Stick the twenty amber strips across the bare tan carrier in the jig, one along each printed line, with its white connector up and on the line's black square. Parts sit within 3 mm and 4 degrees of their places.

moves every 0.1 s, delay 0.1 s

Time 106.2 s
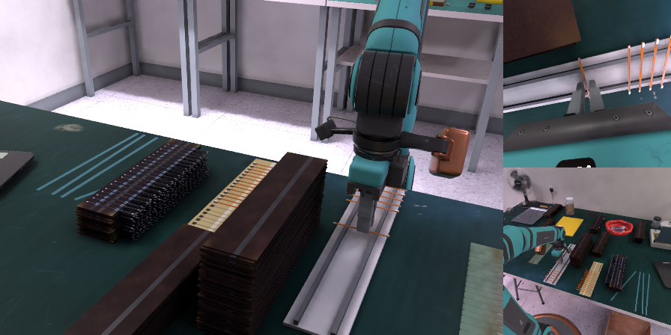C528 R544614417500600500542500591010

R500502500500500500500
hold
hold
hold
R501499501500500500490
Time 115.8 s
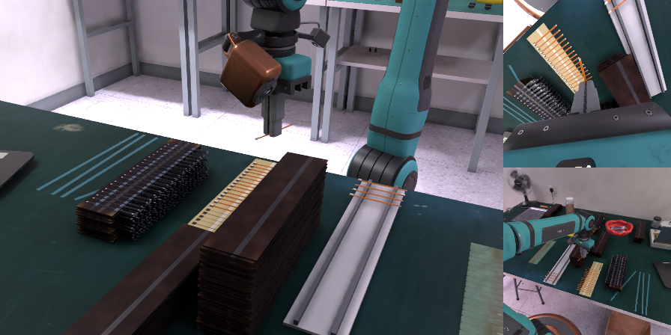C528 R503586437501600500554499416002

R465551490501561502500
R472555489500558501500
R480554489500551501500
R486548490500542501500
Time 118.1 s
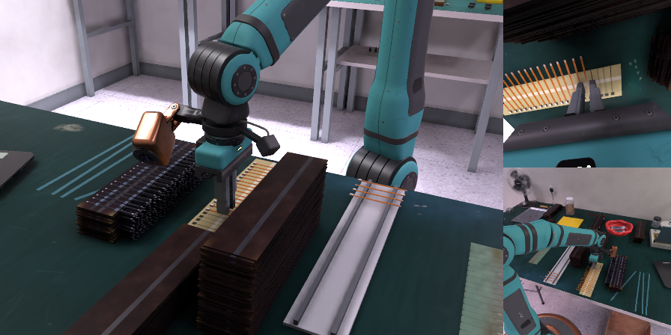C528 R489614432500600500461500408010

R521474522500458500500
R528477526500448500500
R534482527499443500500
R541487526500439500500
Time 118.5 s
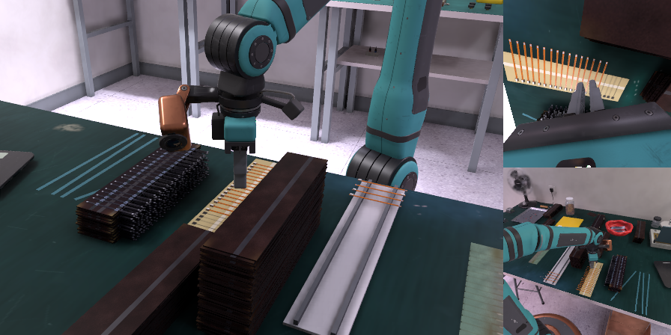C528 R498604440500600500520500402010

R546492523500438500500
R551497518500437499500
R555501514500438499500
R557505509500438499500
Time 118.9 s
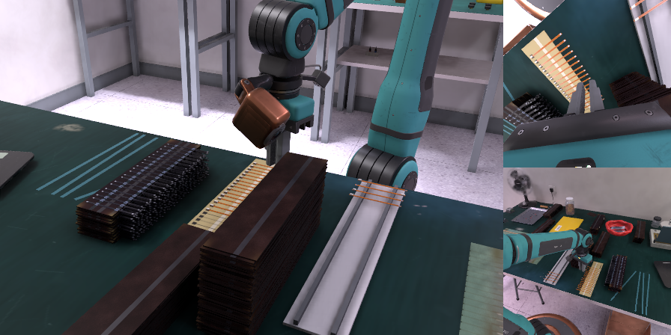C528 R515602448499600500585501447010

R559507505500438499500
R558510501500438499500
R556511499500438499500
R552512498500440499500
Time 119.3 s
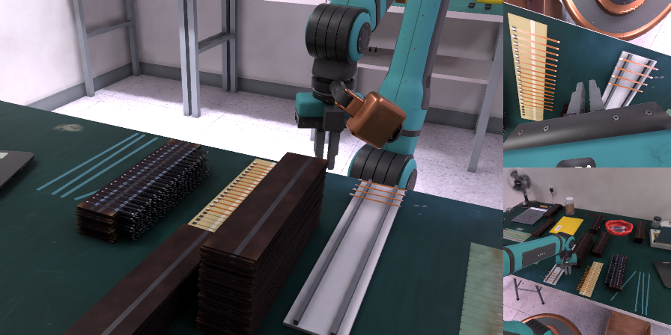C528 R537605450499600500597501526010

R548513497500444498500
R541513495500452498500
R534514495500461498500
R522512496500475499500
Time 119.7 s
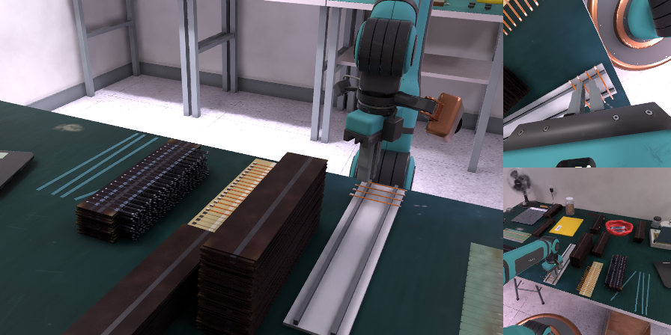C528 R554610448499600500557501582010

R513511498500487499500
R505508499
R502506500
hold
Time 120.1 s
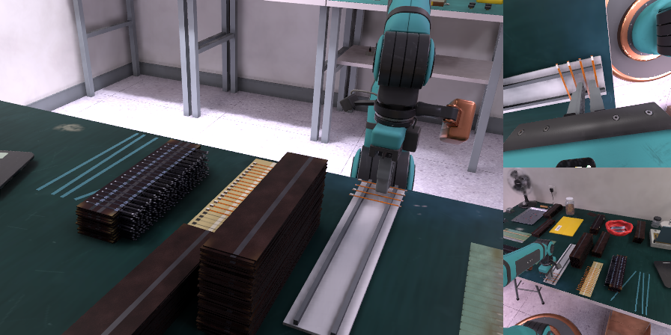C528 R559614448500600500542500591010

hold
hold
R500499500500500500490
hold
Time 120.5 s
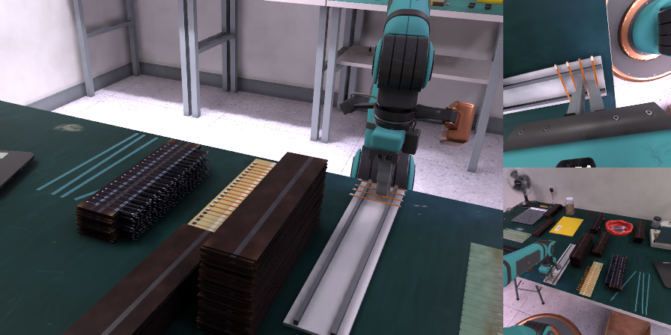C528 R559615448500600500542500591002

hold
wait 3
R501496501
R500492501500501500500
R496488502500506500500
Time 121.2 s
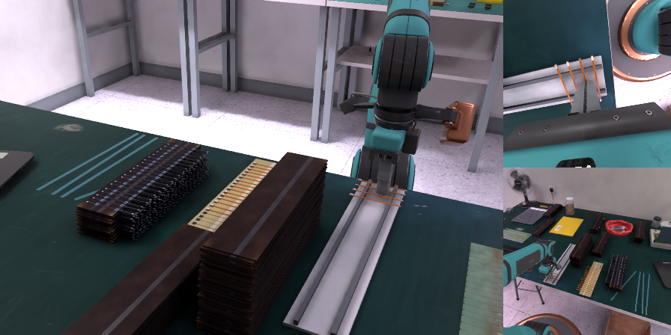C528 R559614448500600500542500591002

R490486502500513500500
R482486504500523500500
R475486506500532500500
R468487506500540501500
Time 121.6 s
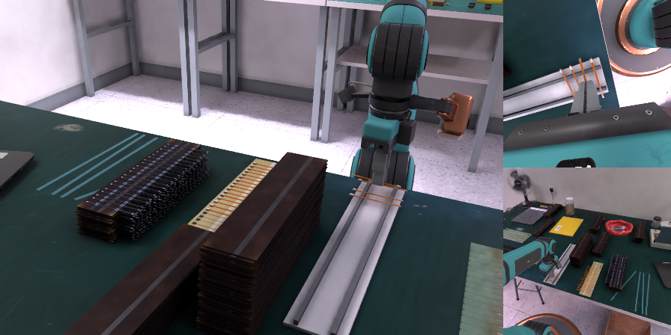C528 R554609449501600500560500580002

R462487506500546501500
R457488505501552501500
R453488504501557501500
R450490502501560501500
